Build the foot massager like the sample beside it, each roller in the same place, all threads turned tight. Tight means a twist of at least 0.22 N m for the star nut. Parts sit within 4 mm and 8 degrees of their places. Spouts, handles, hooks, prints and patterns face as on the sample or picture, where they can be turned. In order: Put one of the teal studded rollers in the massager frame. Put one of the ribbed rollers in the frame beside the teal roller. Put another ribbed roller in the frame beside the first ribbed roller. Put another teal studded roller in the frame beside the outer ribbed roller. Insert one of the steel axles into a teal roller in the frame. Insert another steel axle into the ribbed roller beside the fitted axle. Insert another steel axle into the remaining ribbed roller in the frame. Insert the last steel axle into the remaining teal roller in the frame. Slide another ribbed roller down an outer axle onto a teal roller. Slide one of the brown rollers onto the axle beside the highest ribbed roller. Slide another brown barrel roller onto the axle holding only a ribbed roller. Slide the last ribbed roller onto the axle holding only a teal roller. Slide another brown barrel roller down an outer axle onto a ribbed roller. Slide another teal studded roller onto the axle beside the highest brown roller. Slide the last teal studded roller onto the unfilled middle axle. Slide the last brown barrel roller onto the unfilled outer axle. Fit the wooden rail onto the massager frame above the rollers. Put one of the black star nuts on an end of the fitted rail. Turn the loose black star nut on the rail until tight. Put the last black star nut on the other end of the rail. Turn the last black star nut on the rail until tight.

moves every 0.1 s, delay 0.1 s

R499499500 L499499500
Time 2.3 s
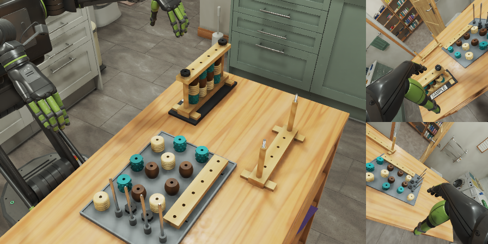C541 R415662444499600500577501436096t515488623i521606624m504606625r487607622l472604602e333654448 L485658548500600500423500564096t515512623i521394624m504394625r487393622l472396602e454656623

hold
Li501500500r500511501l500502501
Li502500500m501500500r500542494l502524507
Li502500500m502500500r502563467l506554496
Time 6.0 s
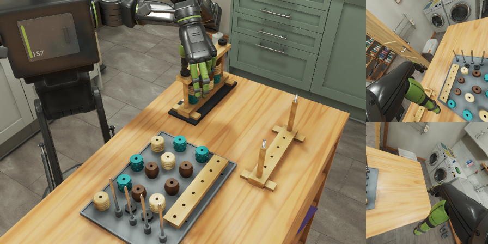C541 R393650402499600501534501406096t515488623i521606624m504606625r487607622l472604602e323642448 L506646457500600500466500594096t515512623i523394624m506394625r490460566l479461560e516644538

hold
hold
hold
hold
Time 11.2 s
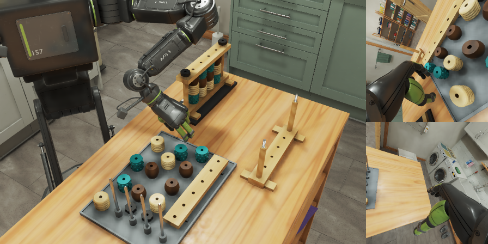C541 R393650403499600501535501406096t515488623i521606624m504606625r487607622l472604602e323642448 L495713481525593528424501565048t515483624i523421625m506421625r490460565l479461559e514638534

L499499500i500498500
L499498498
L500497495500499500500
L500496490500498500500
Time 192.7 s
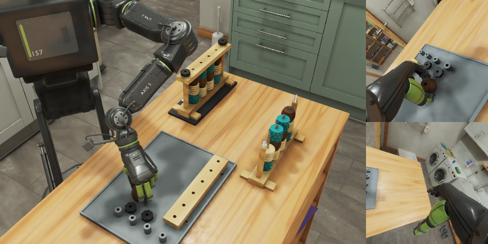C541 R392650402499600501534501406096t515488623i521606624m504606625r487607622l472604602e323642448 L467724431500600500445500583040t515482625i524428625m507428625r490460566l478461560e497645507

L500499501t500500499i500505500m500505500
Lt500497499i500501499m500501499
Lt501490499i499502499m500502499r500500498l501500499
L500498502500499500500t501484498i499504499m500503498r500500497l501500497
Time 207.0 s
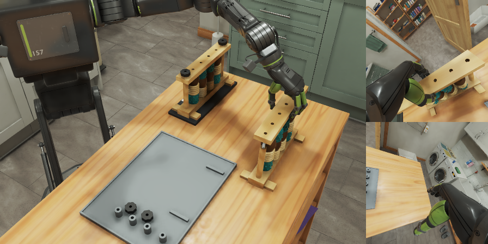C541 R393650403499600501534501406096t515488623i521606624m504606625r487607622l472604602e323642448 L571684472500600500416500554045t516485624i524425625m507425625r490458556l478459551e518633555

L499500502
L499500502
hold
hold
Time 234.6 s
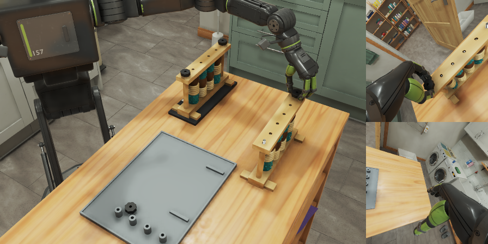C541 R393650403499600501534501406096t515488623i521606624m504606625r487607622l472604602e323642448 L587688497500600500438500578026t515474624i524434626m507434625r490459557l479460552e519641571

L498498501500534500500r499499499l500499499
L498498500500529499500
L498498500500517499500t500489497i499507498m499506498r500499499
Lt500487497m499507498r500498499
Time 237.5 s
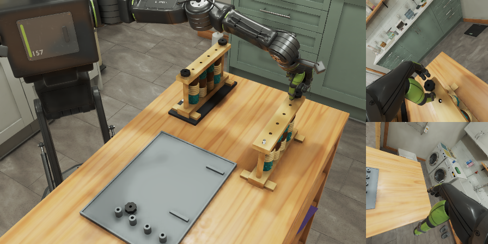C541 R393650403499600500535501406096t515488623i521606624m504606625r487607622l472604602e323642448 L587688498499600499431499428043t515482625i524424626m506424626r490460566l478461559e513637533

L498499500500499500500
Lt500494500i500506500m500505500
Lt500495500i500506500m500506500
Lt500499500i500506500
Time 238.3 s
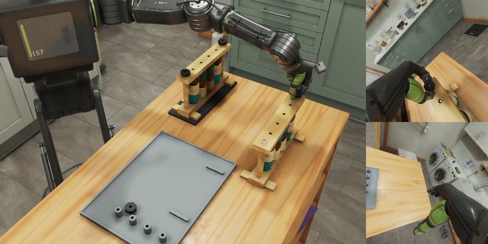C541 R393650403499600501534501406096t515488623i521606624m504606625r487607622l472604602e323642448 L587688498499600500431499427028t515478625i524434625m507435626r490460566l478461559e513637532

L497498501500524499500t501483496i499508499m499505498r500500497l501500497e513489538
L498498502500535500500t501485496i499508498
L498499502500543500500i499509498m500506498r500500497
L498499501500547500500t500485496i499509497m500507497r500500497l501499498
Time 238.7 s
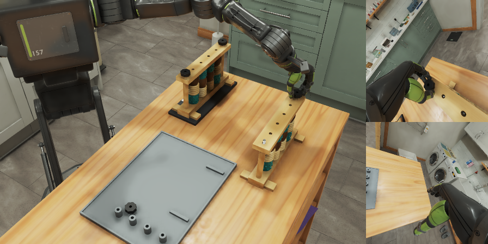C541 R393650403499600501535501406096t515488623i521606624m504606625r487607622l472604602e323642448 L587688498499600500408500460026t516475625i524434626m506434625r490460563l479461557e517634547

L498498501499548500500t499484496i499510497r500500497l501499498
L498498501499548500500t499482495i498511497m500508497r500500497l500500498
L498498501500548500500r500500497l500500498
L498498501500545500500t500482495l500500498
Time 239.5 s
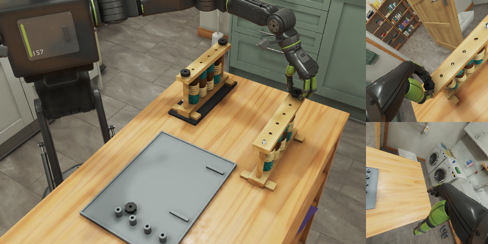C541 R393650403499600501534501406096t515488623i521606624m504606625r487607622l472604602e323642448 L587688497500600500438500579025t515474624i524434626m506434625r491459557l479459552e519640571

L498498501499534500500
L498498501499528500500
L498498501500517499500i499511497r500499499
hold
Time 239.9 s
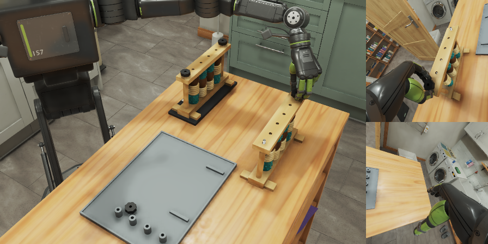C541 R393650402499600501534501406096t515488623i521606624m504606625r487607622l472604602e323642448 L587688497500600499480501598025t515474624i524434626m506435625r490458557l478459551e519641559

L498498501
hold
Lt501487497i499508498m500506498r500499500
L498498501500499500500t500496499i500502499m500502499r500499500
L498498501500496500500t500501500i500499500m500499500r500501500
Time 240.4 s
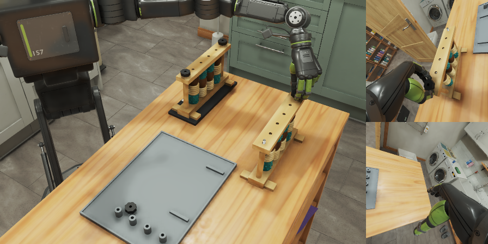C541 R393650403499600501534501406096t515488623i521606624m504606625r487607622l472604602e323642448 L587688497501600499480501598026t515475624i525434626m506434625r490457556l478459551e519641558

L498498501500487500500t500503500i500496500m500496500r500501500
L498498501500477500500t500505500i499493500m500494500
L498498501500469500500t500508500i499490500m500491500r500501502l501502503
L498498501500464500500t500505500i499493500r500501506l500502505
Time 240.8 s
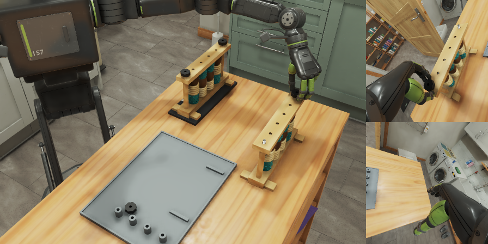C541 R393650403499600501534501406096t515488623i521606624m504606625r487607622l472604602e323642448 L587688498500600500457500590035t515479624i524429626m506429625r490458556l478459551e519641565

L498498500500461500500t500502500i500497500
L498498500500461500500m500499500
L499499501500459500500r500500502l500500502
L499499501500456500500r500500502
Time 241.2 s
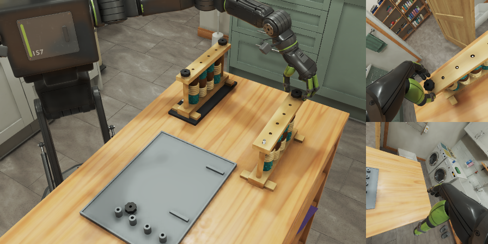C541 R393650403499600501534501406096t515488623i521606624m504606625r487607622l472604602e323642448 L587688498500600500416500554044t515483624i524424626m506424625r490459562l478461556e519640571

L499498501500453499500l501500502
L499498501500452499500r500500502
L499498501500452500500r500500502l500500502e496487454
L499498501500452500500
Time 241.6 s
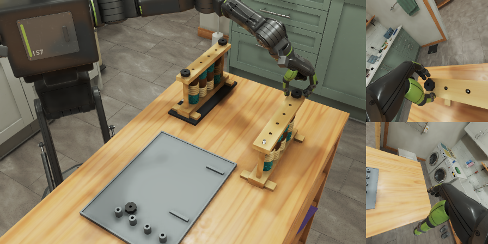C541 R393650403499600501534501406096t515488623i521606624m504606625r487607622l472604602e323642448 L587688498500600500402500480044t515483624i524424626m506424625r490459565l479461559e519636557

L498497501500454500500l500500501
L497499501500461500500
L498499501500471500500
L498498502500485500500
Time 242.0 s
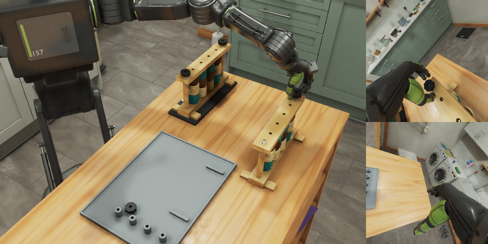C541 R393650402499600501534501406096t515488623i521606624m504606625r487607622l472604602e323642448 L587688498500600500426500433044t515483624i524424626m506424625r490459566l478461559e516636540

hold
L498498502
hold
hold
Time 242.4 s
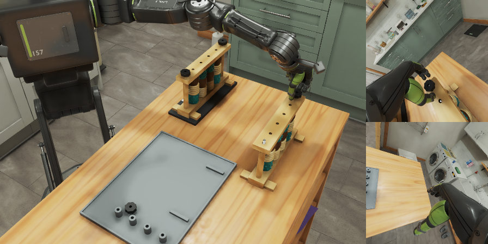C541 R393650403499600500535501406096t515488623i521606624m504606625r487607622l472604602e323642448 L587688498500600499431499427044t515483624i524424626m506424625r490459566l478461559e513637534

hold
Lt500497500i500504500m500503500
L497498501500499500500t500495500i500506500m500505500
Lt500495500i500506500m500505500
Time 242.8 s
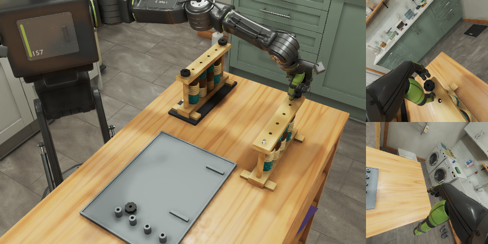C541 R393650402499600501534501406096t515488623i521606624m504606625r487607622l472604602e323642448 L587688498500600500431500428041t515481625i524426626m506425625r490459566l478461559e513637533

Lt500495500i500506500m500505500
Lt500496500i500506500m500505500
Lt500495500i500507500m500505500
Lt500498500i500502500m500505500
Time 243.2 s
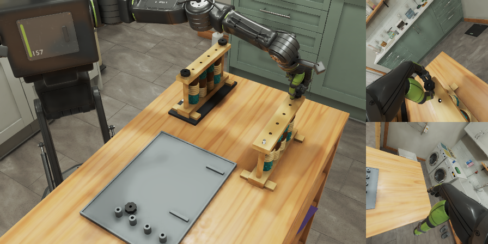C541 R393650403499600501534501406096t515488623i521606624m504606625r487607622l472604602e323642448 L587688498500600500432499427029t515476625i524433626m506432625r490459566l478461559e513637533

L498499501500503500500t500496499i499504499m500502499
L498499501500513500500t501489497i499506498m500504498r500500499l501500498
L498499501500524500500t501484496i498509497m500506497r500500497
L499498502500535500500l501500497
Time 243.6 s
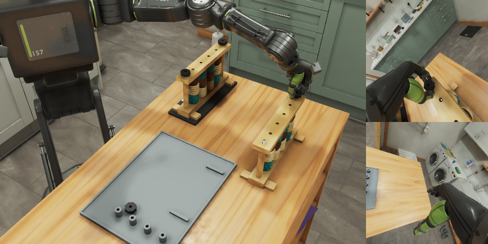C541 R393650402499600501535501406096t515488623i521606624m504606625r487607622l472604602e323642448 L587688498500600500423500436027t515475624i524434626m506433625r490459565l479461559e515636537

L499498501500543500500t501484496i499510497m500507497r500500497e509498552
L498498501499547500500t501483495m500508497r500500497l500500498
L498498501499548500500t500482495l500500498
L498498500500548500500r500500497l500500498
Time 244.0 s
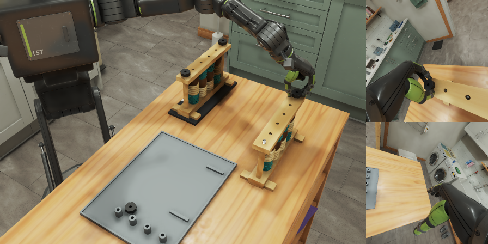C541 R393650403499600501534501406096t515488623i521606624m504606625r487607622l472604602e323642448 L587688498500600500400500503025t516474624i525434625m507434625r491459561l479461555e519637563

L498498500500548500500l500499498
L498498501499545500500r499499497l500499498
L498498501499542500500
L498498501499539499500r500499498l500499498
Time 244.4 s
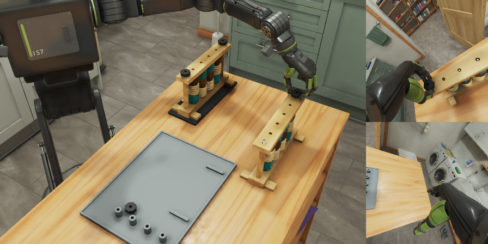C541 R393650403499600501534501406096t515488623i521606624m504606625r487607622l472604602e323642448 L587688498500600500418500558025t515474624i525434625m507433625r490459558l479460553e519640571

L498498501499539500500
L499498501500537500500e501496476
L499498501500534500500r499499499l500499499
L499498501500528499500
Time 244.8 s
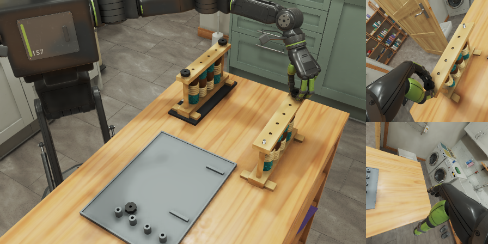C541 R393650403499600501534501406096t515488623i521606624m504606625r487607622l472604602e323642448 L587688497500600500466500594025t516474624i525435625m507433625r490458556l478459551e519640564

L498498500499517499500
hold
L498498501
hold
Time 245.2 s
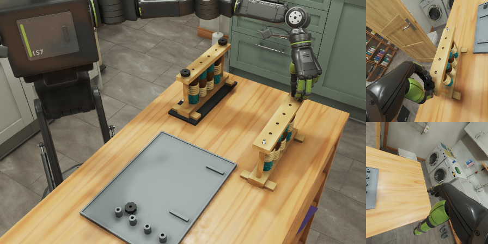C541 R393650403499600501534501406096t515488623i521606624m504606625r487607622l472604602e323642448 L587688497501600499481501598025t516474624i525435625m507433625r490458556l478458551e519641558

Lt500488497i498507498m499506498
L498498501500499500500t500497500i499502500m500502500
L498498501500496500500t500501500i500499500m500499500
L499498501500487500500t500503500i501497500m501496500
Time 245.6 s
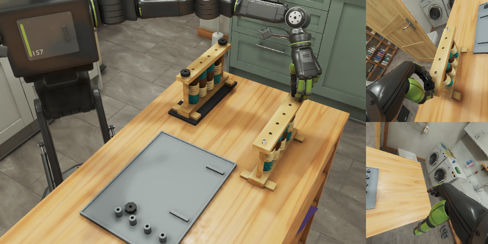C541 R393650402499600501534501406096t515488623i521606624m504606625r487607622l472604602e323642448 L587688497501600499478501598028t515476625i525434626m506433625r490458556l478458551e519641559

L499499502500477500500t500505500i500493500m500494500
L498499502500469500500t500507500i500489500m500492500r500502503l500500503
L497498501500464500500t500505500i499493500m500495500r500502506l501502505
L497497500500461500500t500502500l501503506
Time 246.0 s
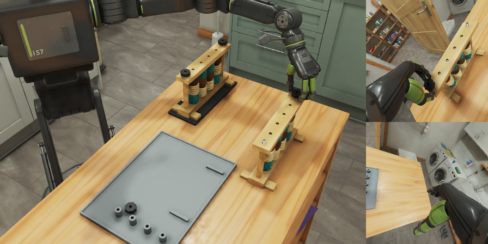C541 R393650403499600501535501406096t515488623i521606624m504606625r487607622l472604602e323642448 L587688498500600500440500580043t515482624i525424626m507425625r490460559l478459554e519641570

L498498500500460500500l500501503
L499498500500459500500r500500502l500500502
L499499500500456500500r500500502l500500502e500490482
L500498501500453500500
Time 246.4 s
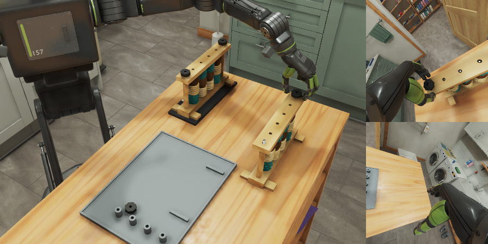C541 R393650402499600501534501406096t515488623i521606624m504606625r487607622l472604602e323642448 L587688498500600500405499532043t515482624i524424626m507425625r490460563l478460558e519639569

L500497501500452499500r500500502
L499498502500452500500r500500502l501500501
L498498501500452500500e493492446
L498499501500454500500
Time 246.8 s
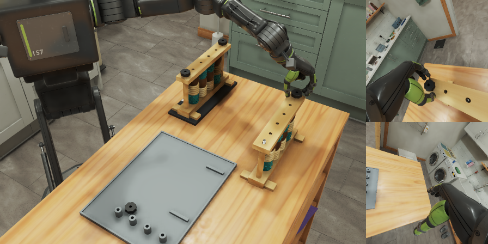C541 R393650403499600501534501406096t515488623i521606624m504606625r487607622l472604602e323642448 L587688498499600499404499471043t515482624i524424626m507425625r490460565l478460559e519636557

L498498501500461500500
L497499501500471500500
L497498501500485500500
hold
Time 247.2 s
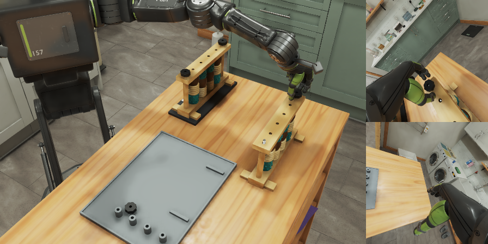C541 R393650402499600501534501406096t515488623i521606624m504606625r487607622l472604602e323642448 L587688497500600499430499428043t515482624i524424626m507425625r490460566l479460559e514636536

hold
hold
L498499501t500495500i499506500m500505500
L498499500500499500500
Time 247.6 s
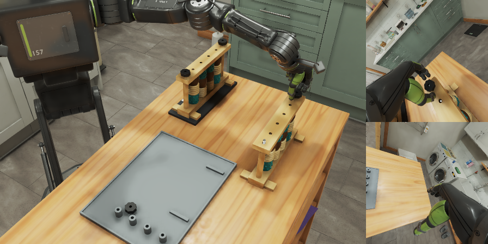C541 R393650403499600500534501406096t515488623i521606624m504606625r487607622l472604602e323642448 L587688498499600499431499427043t515482624i524424626m507425625r490460566l479460559e513637533

Lt500495500i500506500m500505500
L497498501500500500500t500496500i500506500m500505500
Lt500496500i500506500m500505500
Lt500496500i500506500m500505500
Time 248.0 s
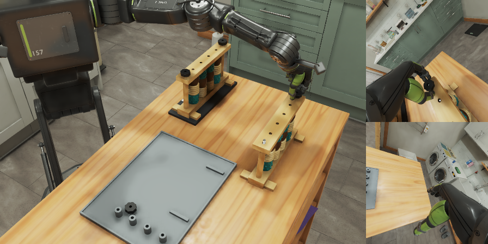C541 R393650402499600501534501406096t515488623i521606624m504606625r487607622l472604602e323642448 L587688498499600500432499427030t515476625i524432626m507432625r490460566l479460559e513637533

Lt499500500i500501500m500505500
L498498501500503500500t500493499i499504499m499502499
L498498501500513500500t501486497i499507498m499504498r500500497l500500498
L498498501500524499500t501483495i499508497m499505497
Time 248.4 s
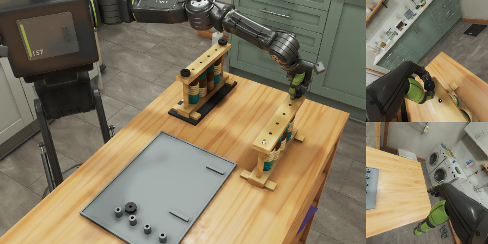C541 R393650402499600501535501406096t515488623i521606624m504606625r487607622l472604602e323642448 L587688498499600500429499430027t516476625i524434626m506434625r490460565l479460559e513637534

L498498502500535499500t500487497i499507498m500505498r500500497l501500497e513493547
L499498502500543500500t500487497r500500497
L498498502500547500500t500485496i499508498m500506498l501499498
L498498501500548500500t500484496r500500497l500500498
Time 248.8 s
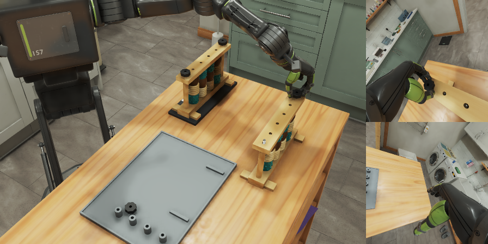C541 R393650403499600501534501406096t515488623i521606624m504606625r487607622l472604602e323642448 L587688498500600500403500477026t516475624i524434626m506434625r490460561l479460556e518635553

L499498501500548500500t499483495i499510497m500507497l500500498
L499498501499548500500r500499497l500500498
L498498501499545500500l500499498
L499498501499542500500
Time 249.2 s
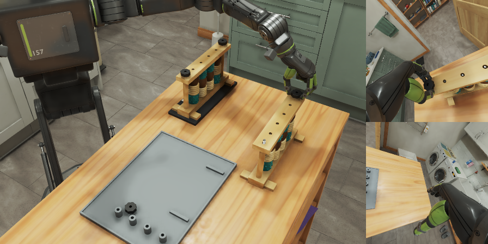C541 R393650403499600501534501406096t515488623i521606624m504606625r487607622l472604602e323642448 L587688498500600500410500544025t516474624i524435625m506434625r490459558l478460553e519639569

L499498501499540500500t500484496r500499498l500499498e500501497
L499498501499539499500
L499498501500537499500
L499498501500534500500r500498499
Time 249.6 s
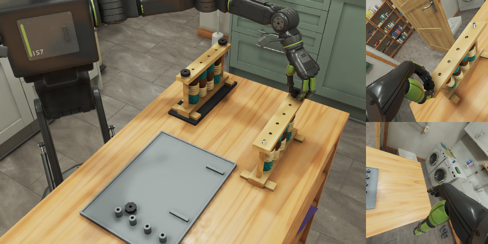C541 R393650403499600501534501406096t515488623i521606624m504606625r487607622l472604602e323642448 L587688498501600500450501586025t515474624i524435625m506434625r490458556l478459551e519641570

L499498501500528500500
L499498500499516500500
hold
L498498501500501500500
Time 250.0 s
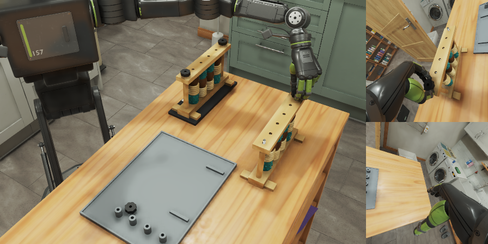C541 R393650402499600501534501406096t515488623i521606624m504606625r487607622l472604602e323642448 L587688497500600499480501598025t515474624i524435625m506434625r490457556l478459551e519641558

hold
hold
L498498501500499500500t500488497i499506498m500505498
L498498501500497500500t500497500i500502500m500502500
L498498501500488500500t500501500i500499500m500499500
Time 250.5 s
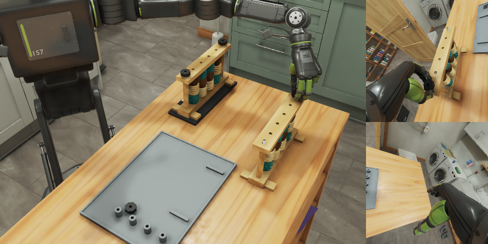C541 R393650403499600501535501406096t515488623i521606624m504606625r487607622l472604602e323642448 L587688497500600499480501598025t515474624i524435625m506434625r490457556l478459551e519641558

L498498501500478500500t500503500i500496500m500497500
L498498502500469500500t501505500i500493500m500494500e499496529
L499498502500464500500t500507500i500489500m500491500r500501502l501502503
L498498500500462500500t500505500i499492500r500502506l501502505
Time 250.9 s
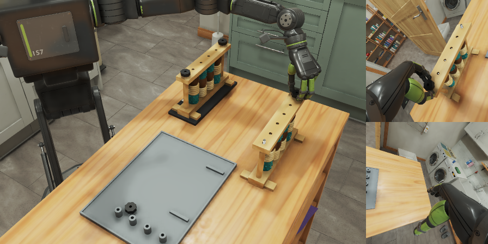C541 R393650403499600501535501406096t515488623i521606624m504606625r487607622l472604602e323642448 L587688498500600500447500585035t515479625i525429626m506429625r490457556l478459551e519640570

L498499500500461500500t500502500i499497500m500497500r500502504l500501504
L499499500500459499500r500501506l500500502
L499498501500456499500r500501505l500500502
L499497501500453500500r500501505
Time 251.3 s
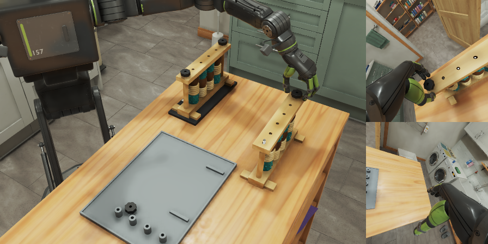C541 R393650403499600501534501406096t515488623i521606624m504606625r487607622l472604602e323642448 L587688498500600500413500549044t515482625i524424626m506424625r490459561l478460555e519639571

L499498501500452500500r500500502
L499499501500452500500r500500501l500500502
L499499501500452500500e494492445
L498498501500453500500
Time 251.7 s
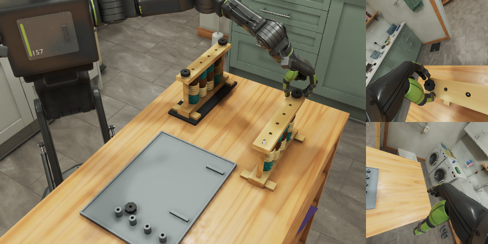C541 R393650403499600501534501406096t515488623i521606624m504606625r487607622l472604602e323642448 L587688498500600499404500473043t515482625i524424626m506424625r490460566l478461558e518635552

L498497501500460500500l501500501
L497498501500470500500
L497499501501484500500
hold
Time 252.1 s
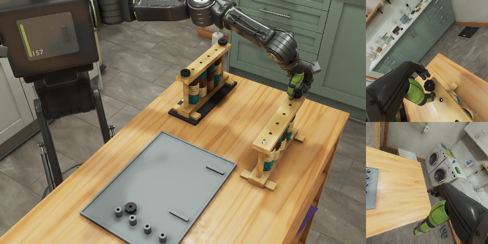C541 R393650402499600501534501406096t515488623i521606624m504606625r487607622l472604602e323642448 L587688498500600499428499431043t515482625i524424626m506424625r490460566l479461559e514637536

hold
hold
hold
L498498501500499500500t500495500i500505500m500505500
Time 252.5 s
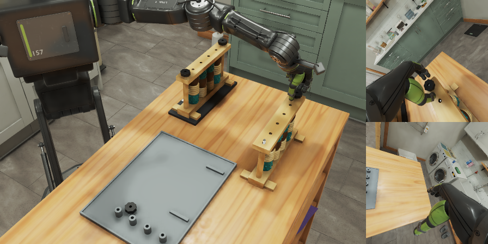C541 R393650403499600500535501406096t515488623i521606624m504606625r487607622l472604602e323642448 L587688498500600500431500428043t515482625i524424626m506424625r490460566l479461559e513637533

hold
Lt500495500i500506500m500505500
Lt500495500i500506500m500505500
Lt500495500i500506500m500505500
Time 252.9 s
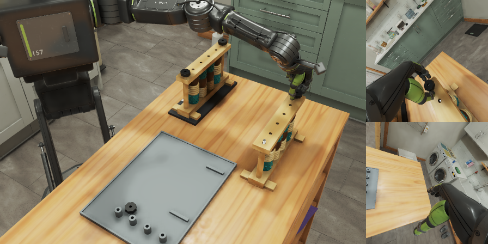C541 R393650402499600501534501406096t515488623i521606624m504606625r487607622l472604602e323642448 L587688498499600500432500427034t515478625i524429626m506429625r490460566l479461559e513638532

Lt499500500i500506500m500505500
Li500501499m500505500
L498499501500503500500t500497499i500502499m500501500
L498499501500513500500t501489498i499504499m500501499r500500499
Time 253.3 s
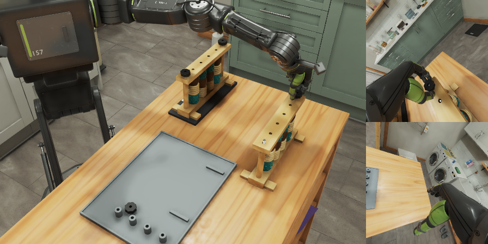C541 R393650403499600501534501406096t515488623i521606624m504606625r487607622l472604602e323642448 L587688498499600500432500427029t515478625i524434626m506434625r490460566l479461559e513638532

L498498501499524500500t501483496i499507499m500504498r500500497l500500497
L498498502499535500500t501485497
L499498501499543500500t501485497i499509498m500506498r500500497e510498552
L499498501500547500500t500484496r500500497l501499498
